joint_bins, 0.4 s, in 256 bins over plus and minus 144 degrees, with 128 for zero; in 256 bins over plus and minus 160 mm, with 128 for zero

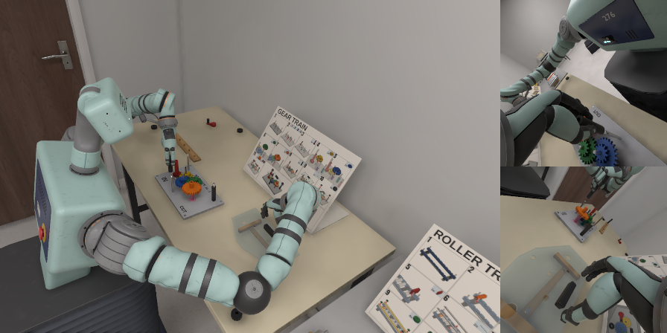R joints 68 63 -29 88 140 -107 -20, 564 -239 67, 0 -1 -100, 0 100 -1, 64, tips 13 1 105, 18 78 105, 3 78 105. L joints 78 67 -29 129 146 -96 10, 374 113 152, -1 1 -100, 20 98 1, 8, tips 13 -29 104, 20 -48 105, 6 -51 105. Torso joints 118. Base. Camera 58 -768 807, 49 65 -59, 82 -56 7

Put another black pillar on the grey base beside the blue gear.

128 128 128 128 128 128 128 203 128 128 128 128 128 128 128 128 128 127 128 128 128 127 128 128 0 126 131 130 128 127 129 128 127 129 128 128 128 128
